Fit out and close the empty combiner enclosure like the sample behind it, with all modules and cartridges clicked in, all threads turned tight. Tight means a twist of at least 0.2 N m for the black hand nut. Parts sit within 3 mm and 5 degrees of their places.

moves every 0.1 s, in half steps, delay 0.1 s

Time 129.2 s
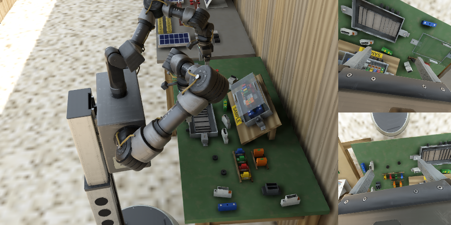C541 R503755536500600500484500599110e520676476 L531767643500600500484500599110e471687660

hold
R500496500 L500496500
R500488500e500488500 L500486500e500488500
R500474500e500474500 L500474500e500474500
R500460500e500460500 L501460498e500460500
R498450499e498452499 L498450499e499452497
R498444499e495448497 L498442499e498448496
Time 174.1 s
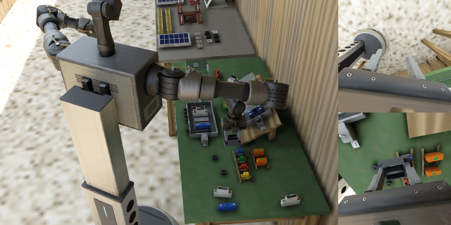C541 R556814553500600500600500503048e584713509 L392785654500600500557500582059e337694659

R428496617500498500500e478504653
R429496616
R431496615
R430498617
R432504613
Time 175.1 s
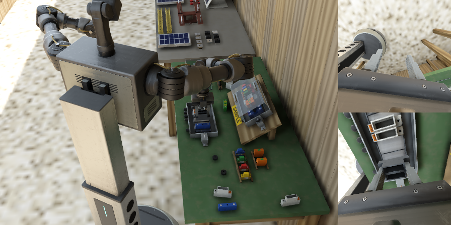C541 R525819604500600499600500504048e564722566 L392785655500600500558500582059e337694659

hold
hold
hold
hold
R501514503
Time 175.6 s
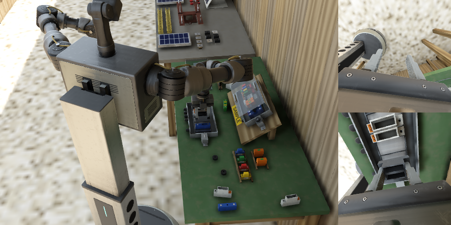C541 R526821603500600500600500504048e564723566 L392785654500600500557500582059e337694659

R501528503501502498500
R499538502
R499534502
R500526500
R499516502
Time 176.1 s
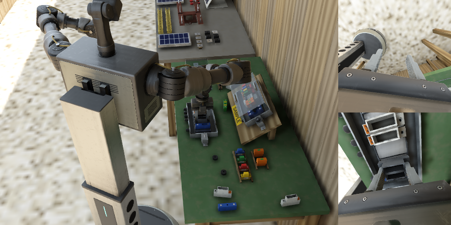C541 R526827604501600500600499503048e562727567 L392785654500600500557500582059e336694659

R499510497
R500506496e499498502
R500508496
R501514498
R501526498
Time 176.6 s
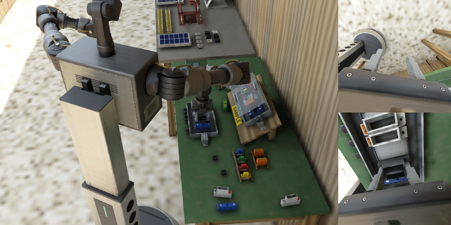C541 R525829604500600501600500503048e562728566 L392785654500600500557500582059e337694659

R501538498
R501542498
hold
hold
hold
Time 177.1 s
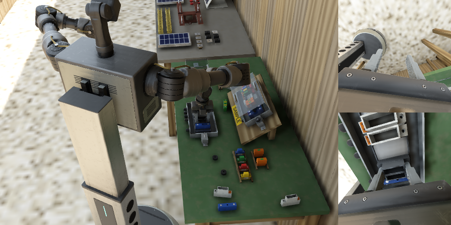C541 R525830604500600502600500504049e562729565 L392785653500600501558499582059e337694659

R501514503 L503502507
R499500502
R499496502
R500496500 L503498502
hold
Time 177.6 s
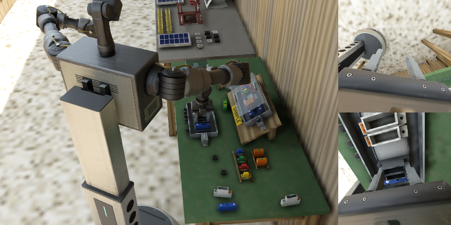C541 R525830604500600500600500504049e562729567 L392785655500600500557500582059e336694658

R499498494500500500500 L499498497
hold
R500500500
hold
R501500503
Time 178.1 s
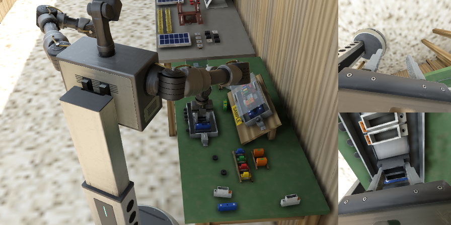C541 R525830603500600500600500504049e562729567 L392785654500600500557500582059e337694659

hold
hold
hold
hold
R499480502
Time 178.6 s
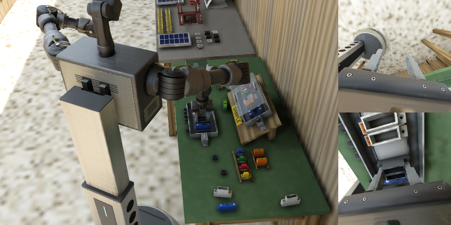C541 R525830604500600500600500504049e561729567 L392785654500600500557500582059e337694659

R499460502
R501450503
R502458501
R500474500
hold
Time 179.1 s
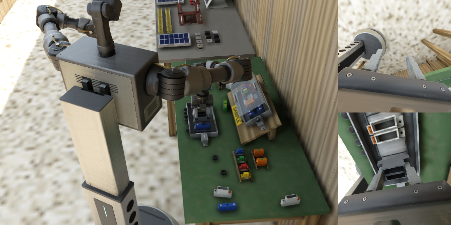C541 R525821604500600500600499504049e563724567 L392785654500600500557500582059e337694659

hold
hold
R500500500
R500500500498500499500
R501502498493500500500
R501504498486500501500
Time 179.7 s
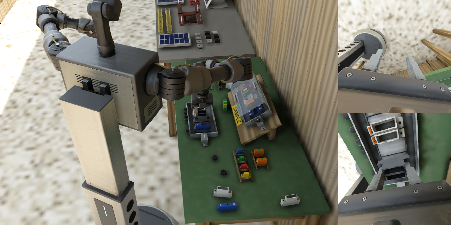C541 R525821604501600500600499504049e563723567 L392785654500600500557500582059e337694659

R501512498481500500500
R500522500482500498500
R499534497
R498538499496500500500
R501532498
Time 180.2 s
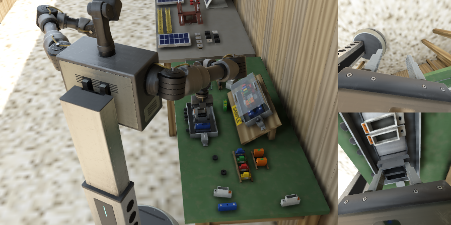C541 R525825604501599487600500504049e558725573 L392785655500600500557500582059e337694659

R502520501
R501510498
R499504497
R498506499
R500510500
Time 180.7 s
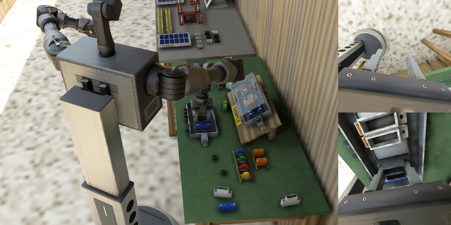C541 R526830604501599487600500504049e556728573 L392785654500600500558500582059e337694659

R500522500
R501532498
R501536498
hold
hold
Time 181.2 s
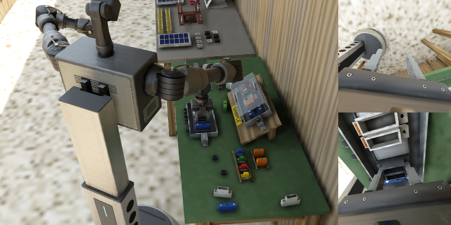C541 R525831604501599486600500504049e555729573 L392785654500600501558499582059e337694659

R501516498
R500500500
R500496500
hold
hold
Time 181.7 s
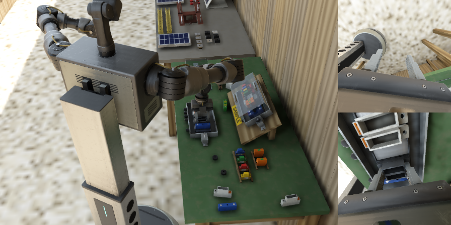C541 R526831604501599486600500504048e556729573 L393785655500600500557500582059e337694659

hold
hold
R500496500501500498511
hold
hold
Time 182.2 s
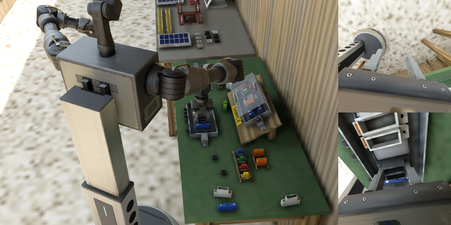C541 R526831604501599486600500504048e556729573 L392785654500600500557500582059e337694659

hold
hold
hold
R500488500
R500466500
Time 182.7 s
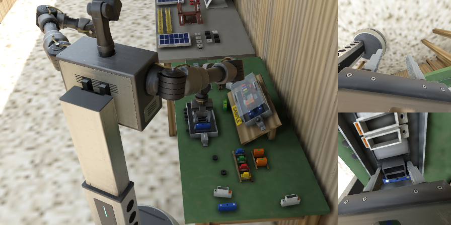C541 R526830604501599487600499504059e556729573 L392785654500600500557500582059e337694659

R502448478502500501503
R507446439502502501500e550464458
R512460397502504501500e563470433
R516478376502506501500e564484415
R515492368503506499503
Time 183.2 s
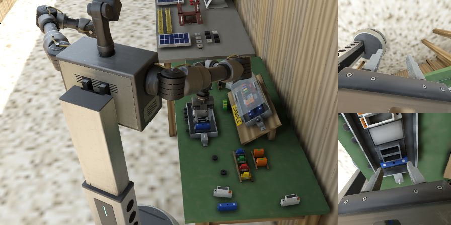C541 R527820594501599488600499503059e565722566 L392785655500600500557500582059e337694659

R515496368503508499500
R514496370504508500500
R515496368503508502500
R514496367504508500500
R514496370504508500500
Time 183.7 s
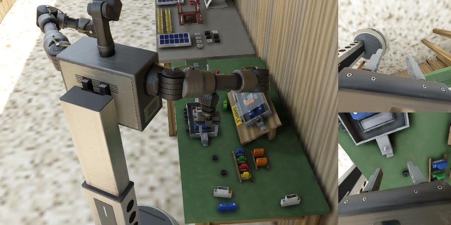C541 R531818561500600492600499496062e578722540 L392785655500600500557500582059e337694659

R515496368504508500500
R515496368504508500500
R514494370504508500500
R515494368504508500500
R515496368503508499500
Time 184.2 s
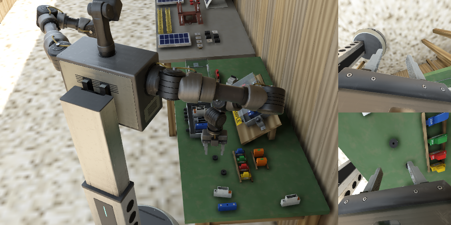C541 R534817529499600496599500489062e582720503 L392785654500600500557500582059e337694659

R516496367504508498500
R514498370504506500500
R517500374504506500500
R515510396
R511520429503502499500
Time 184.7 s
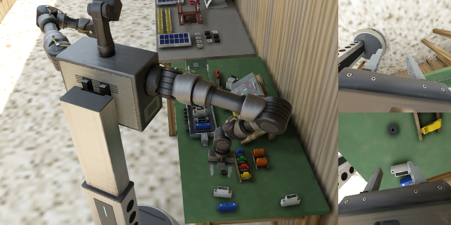C541 R538817497499600499599500483062e573702465 L392785654500600500557500582059e337694659

R506522464
R504514486501500498500
hold
hold
hold
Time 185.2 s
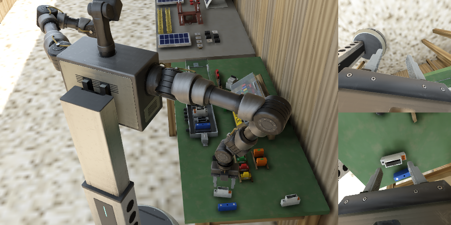C541 R540820487500600500598500482062e571699461 L393785654500600500557500582059e337694659

hold
hold
R498524503500498500500
R495546504500496500500
R495556504
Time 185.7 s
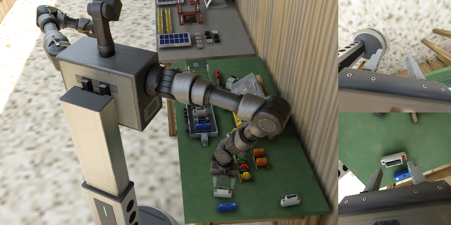C541 R539821487501600500598499483062e571700462 L392785654500600500558500582059e337694659

R499546502500498500460
R500526500500500500460
R498510499500500500460
R498500499500500500460
R500500500500500500490
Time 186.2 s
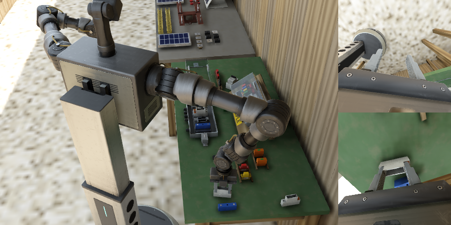C541 R539831487500600500599500484047e574709469 L392785654500600500557500582059e337694659

R501500498500500500490
R503500499500500500490
hold
R500500500
hold
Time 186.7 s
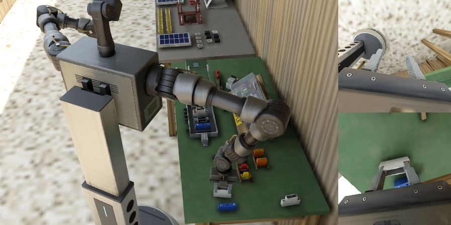C541 R539831487500600500599500484047e574709469 L392785654500600500557500582059e337694659

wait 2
R498478511500506500500
R497458528500514500500
R493452569500530500500
R487462605500544500500
R487472628500556500500
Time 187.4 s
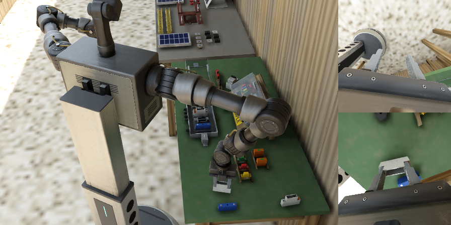C541 R538824493500600500597500475047e574705467 L392785654500600500558500582059e337694659

R490480627500560500500
R491484626500566500500
R489486620500570500500
R489484620500576500500
R487484621499580502500
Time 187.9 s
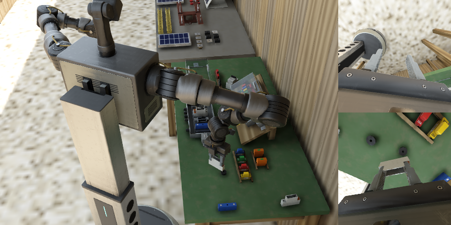C541 R535819524500600501571500430047e581718491 L393785654500600500557500582059e337694659

R487482624497584501500
R488484622498586499500e496502648
R488484622498588499500e488494638
R488484619500586500500e483490619
R488482619500586500500e477492606
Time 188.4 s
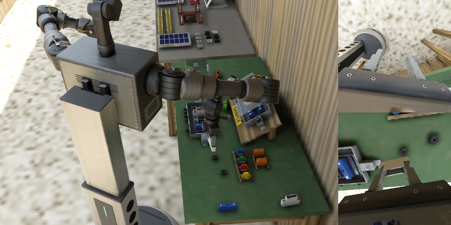C541 R532815554500600500509500400047e581721526 L392785654500600500557500582059e337694659

R489484618501586498500e474488599
R487484621502586501500e468480598
R487484624502584501500e465476596
R487482628500584500500e458468599
R487480631500582500500e450474596
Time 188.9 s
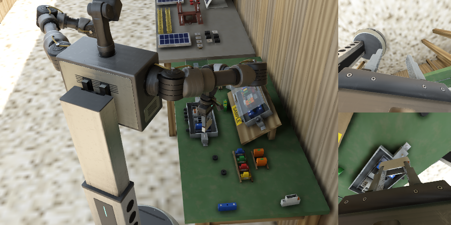C541 R529811584500600500440500420047e574717552 L392785654500600500557500582059e337694659

R487480635501580498500e447478590
R487482635503574499500
R487486635503568499500
R487492631502558501500
R489510606500544500500
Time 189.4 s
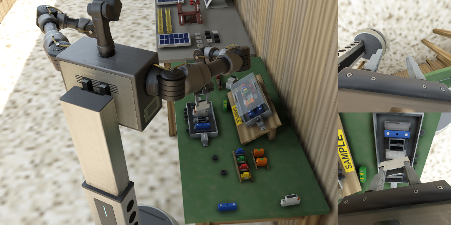C541 R526807617500600500403500474047e560713574 L392785654500600500557500582059e337694659

R494530567501526498500
R499536528501512498500
R502524504
hold
hold
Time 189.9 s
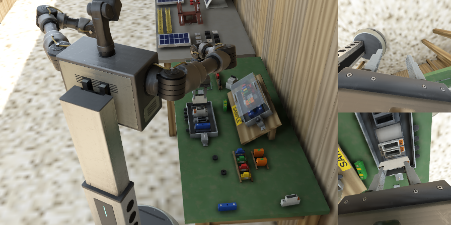C541 R524812633500600500400500496047e549718584 L392785655500600500558500582059e337694659

hold
R499500502500500500500
hold
R500510500
R501526498500502500500
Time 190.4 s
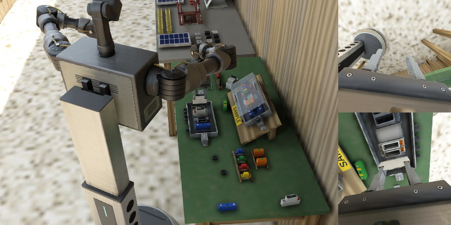C541 R524812633500600500400500496047e549718584 L392785654500600500557500582059e337694659

R499542497
R500548500
R500546500
R501542498e489518503
R500532500e489514503
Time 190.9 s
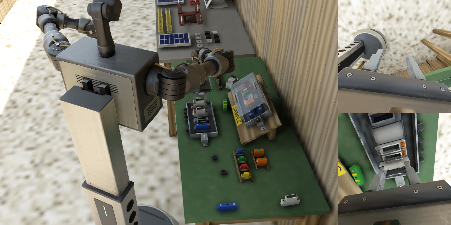C541 R524821633500600500400500497047e546724584 L392785654500600500557500582059e337694659

R499522502
R500512500
R499508497
R500506496
R501510498
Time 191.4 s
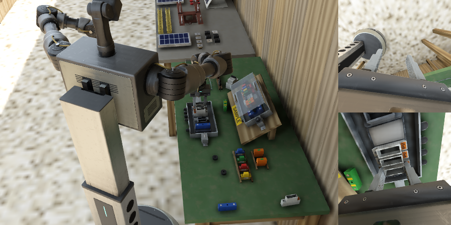C541 R524826633500600500400500497047e545726584 L392785654500600500558500582059e337694659

R501520498
R501534498
R501542498
hold
hold
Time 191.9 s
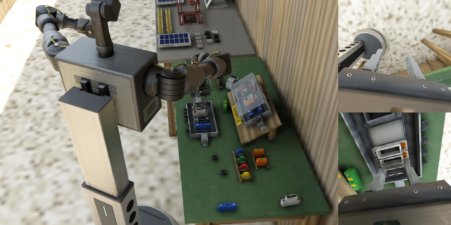C541 R524826633500600501400500497047e544727584 L392785653500600501558499582059e337694659

R500542500
L505502508
hold
R501540498
R500524500
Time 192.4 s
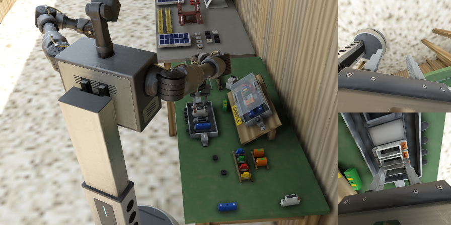C541 R524826633500600501400500497047e544727584 L391785653500600501558499582059e337694659

R501504498 L506502509
R501482498
R501460498 L502500504
R499440497
R498438496e516458501
